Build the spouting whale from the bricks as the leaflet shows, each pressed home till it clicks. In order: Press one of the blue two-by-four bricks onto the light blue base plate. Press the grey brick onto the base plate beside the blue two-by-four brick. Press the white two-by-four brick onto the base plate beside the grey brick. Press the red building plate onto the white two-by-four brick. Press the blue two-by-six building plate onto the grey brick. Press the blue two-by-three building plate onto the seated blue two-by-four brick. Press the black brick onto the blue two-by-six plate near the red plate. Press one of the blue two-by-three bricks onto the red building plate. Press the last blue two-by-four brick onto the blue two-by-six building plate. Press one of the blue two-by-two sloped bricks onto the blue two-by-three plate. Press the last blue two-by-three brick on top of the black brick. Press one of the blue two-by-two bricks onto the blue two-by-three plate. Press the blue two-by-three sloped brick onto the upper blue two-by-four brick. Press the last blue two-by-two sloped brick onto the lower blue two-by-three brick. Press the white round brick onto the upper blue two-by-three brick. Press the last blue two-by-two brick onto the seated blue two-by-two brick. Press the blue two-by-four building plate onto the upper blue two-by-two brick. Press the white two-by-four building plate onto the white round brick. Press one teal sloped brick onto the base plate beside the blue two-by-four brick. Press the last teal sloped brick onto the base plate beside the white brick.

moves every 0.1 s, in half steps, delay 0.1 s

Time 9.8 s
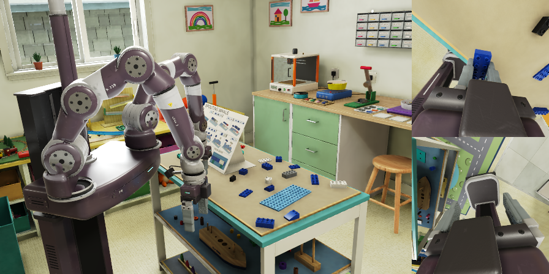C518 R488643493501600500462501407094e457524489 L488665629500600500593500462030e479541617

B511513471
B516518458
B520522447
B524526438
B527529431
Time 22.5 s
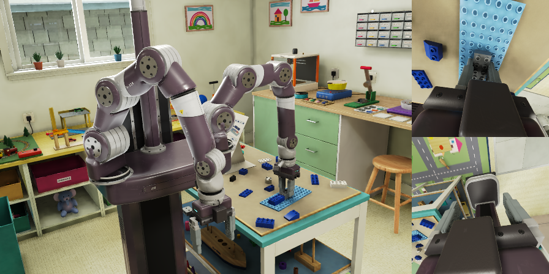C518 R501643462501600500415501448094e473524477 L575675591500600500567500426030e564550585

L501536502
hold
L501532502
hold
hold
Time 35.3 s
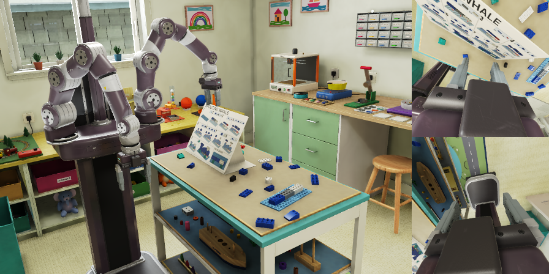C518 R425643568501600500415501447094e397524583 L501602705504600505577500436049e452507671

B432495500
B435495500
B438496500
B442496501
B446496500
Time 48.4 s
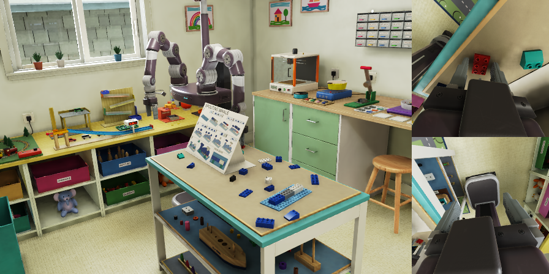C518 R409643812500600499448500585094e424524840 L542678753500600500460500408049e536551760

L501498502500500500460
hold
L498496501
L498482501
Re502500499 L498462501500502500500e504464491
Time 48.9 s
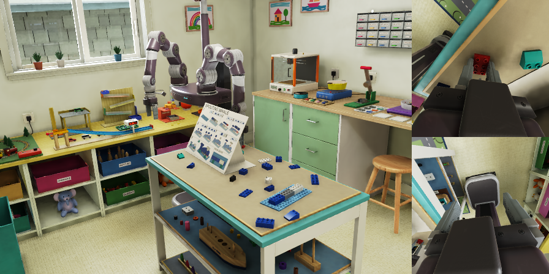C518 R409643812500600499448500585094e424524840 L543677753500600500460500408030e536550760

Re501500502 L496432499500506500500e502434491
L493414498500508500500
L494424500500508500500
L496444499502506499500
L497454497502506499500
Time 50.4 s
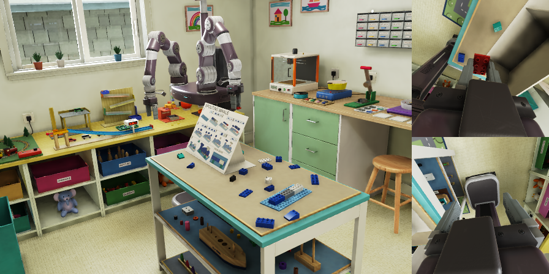C518 R409643812500600499448500585094e424524841 L537614749501600499438500422030e511505788

L493422496
L496448499500504500500
L498474501500502500500
L500490500
Le506494490
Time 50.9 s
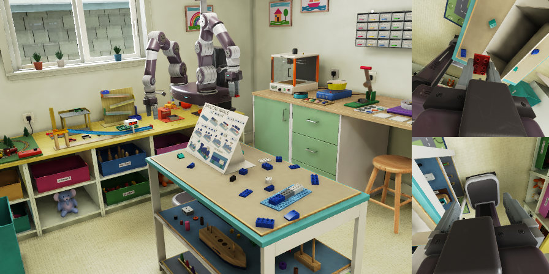C518 R409643812500600499448500585094e424524841 L536602748501600500435500424030e506502794

hold
hold
hold
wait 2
B499500499
B497500494
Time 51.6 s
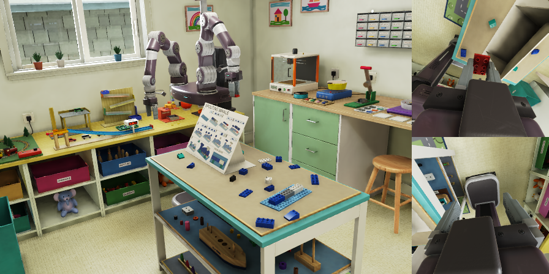C518 R409643812500600499448500585094e424524841 L536602748501600500435500424030e506501794

B494499487
B490498480
B486498473
B483498466
B480497460
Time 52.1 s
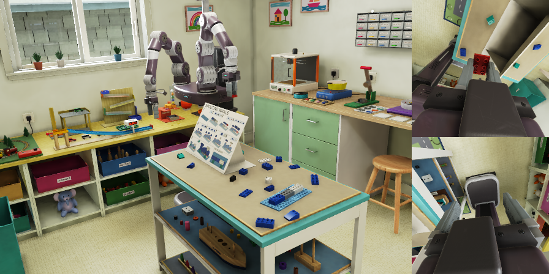C518 R411643822500600499455500589094e428524850 L532602748501600500429500430030e506501796

B478497454
B475497448
B472497443
B469496438
B466496433
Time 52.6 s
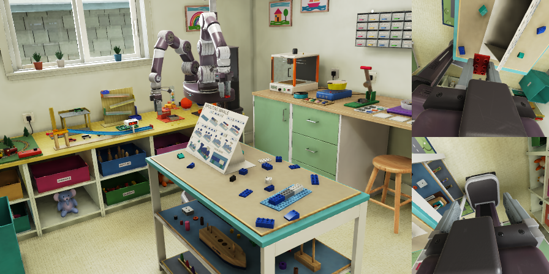C518 R417643846500600499474500596094e439524870 L521602749501600500416500445030e505501802

B464496429
B463496425
B461496422
B460496419
B459496418
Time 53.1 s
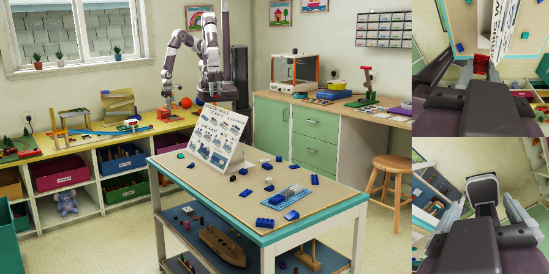C518 R435643877499600499502501600094e463524893 L507602755501600500404500471030e507501810

B458496416
B457496415
B457496414
B457496414
B458496415
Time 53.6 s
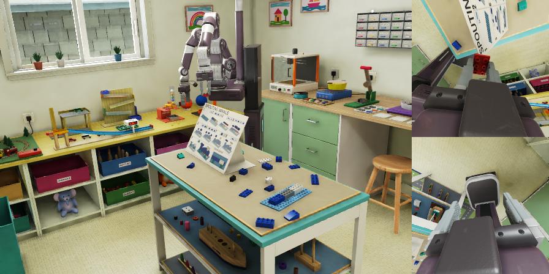C518 R464643904499600500533501594094e495524911 L494602766500600499400500503030e511501818

B459496417
B459496418
B460496421
B461497424
B463497427
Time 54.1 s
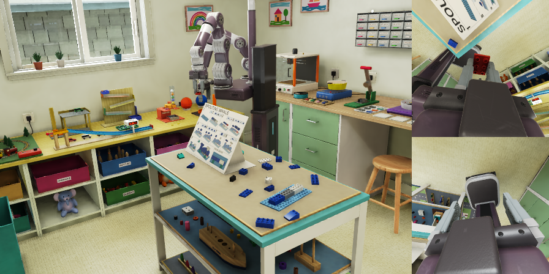C518 R498643920499600500559501580094e530523917 L486602779500600499405500532030e517501823

B466496431
B469496436
B471496440
B473497445
B476497452
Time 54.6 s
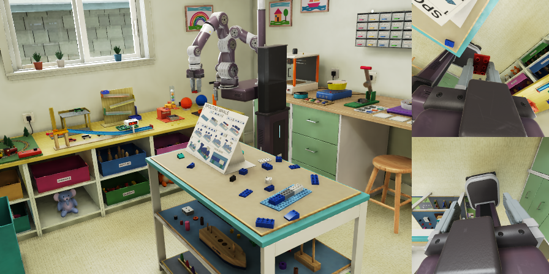C518 R527643926499600500577501564094e557523915 L482601791500600499416500554030e523501826

B479497458
B482497464
B485498470
B489498477
B492499483
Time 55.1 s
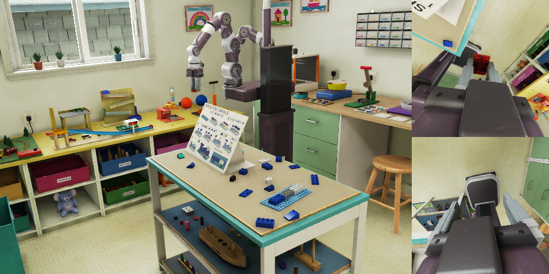C518 R543643926499600500584501554094e572523911 L482601798500600499423500564030e526501828

B495499490
hold
hold
hold
B499500500
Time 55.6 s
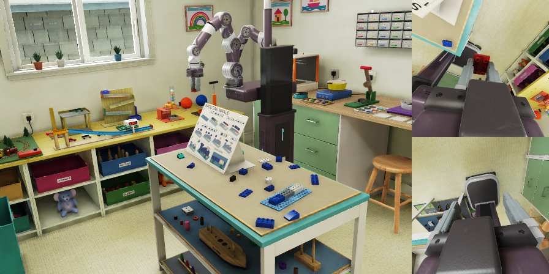C518 R545643926499600500585501552094e574523910 L481602799500600499424500565030e527501828

B496500500
B491500500
B486501500
B480501500
B475502500
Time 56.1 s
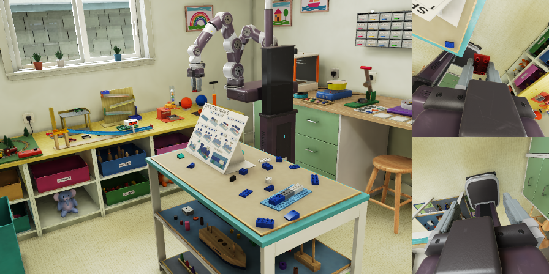C518 R548643921499600500585501552094e577523905 L484602794500600499424500565030e529501823

B470502500
B465502499
B460502499
B456502500
B452502500
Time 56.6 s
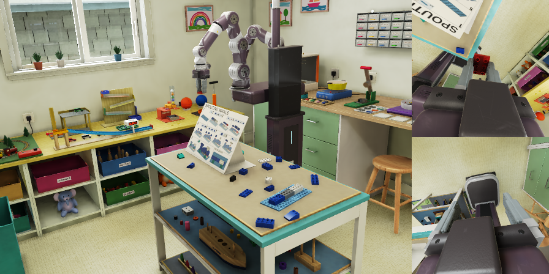C518 R558643904499600500585501552094e586523888 L493602777500600499424500565030e539501806

B448503500
B444503500
B440503500
B437504500
B434504500
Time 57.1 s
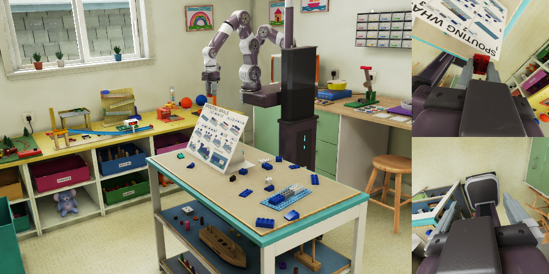C518 R574642874499600500585501552094e601523861 L510601747500600499424500565030e553501779

B431503500
B429503500
B428504500
B427505500
B426505499
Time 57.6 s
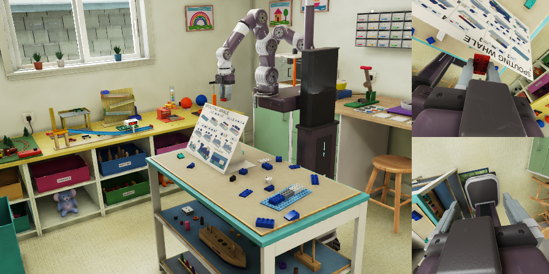C518 R590643843499600500585501552094e618524828 L526601716500600499424500565030e570502745

B425504499
B424504500
B425504500
B425504500
B426504500
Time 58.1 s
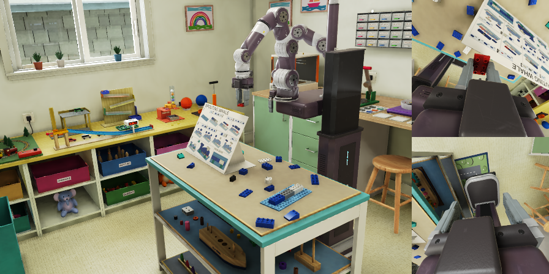C518 R610643807499600500585501552094e638524792 L546601681500600499424500565030e590502709

B427504500
B429504499
B431504499
B433504500
B436504500
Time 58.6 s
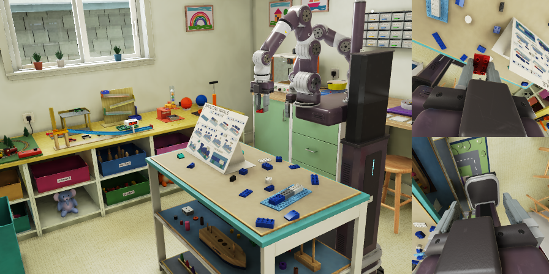C518 R630643771499600500585501552094e656524759 L565601644500600499424500566030e608502676

B439504500
B442504500
B446504500
B450503500
B454503500
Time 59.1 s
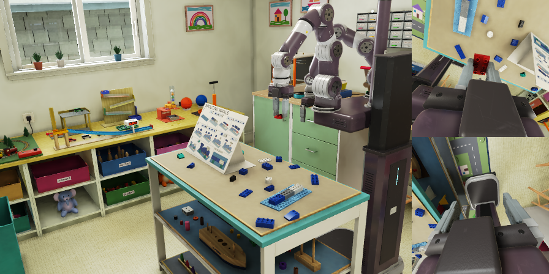C518 R643642747499600500585501552094e671524732 L578601621500600500424500566030e624501650

B459503500
B463503500
B468502500
B473502500
B478501500
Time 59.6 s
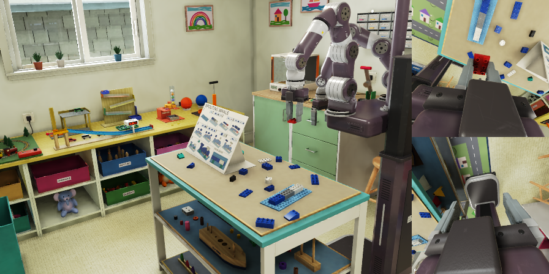C518 R652642730499600500585501552094e680524716 L587601604500600500425500566030e633501634

B483501500
B489500500
B494500500
hold
hold
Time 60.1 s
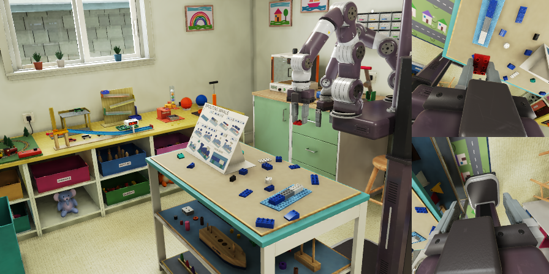C518 R654643726499600500585501552094e682524711 L590601599500600500424500566030e635501629

hold
hold
hold
L500520500
L499542502
L497572503500504500500
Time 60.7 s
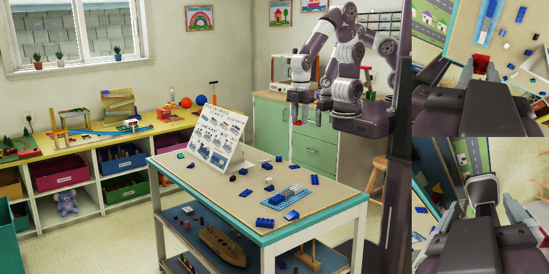C518 R654643726499600500585501552094e682524711 L590606600500600500424500566030e633502627

L497594505500506500500
L497608505500506500500
L495610505501506502500
L495610505499506502500
L498610507499506502500
